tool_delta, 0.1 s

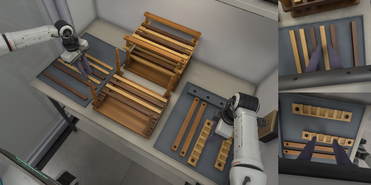R 327 749 255, 0 100 0, -49 0 -87, 53. L -234 798 582, 18 98 -11, -52 0 -85, 24. Base. Camera 846, 3 86 51, 100 -4 0

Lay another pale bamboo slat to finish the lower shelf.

R500500500 L497500514500500501499
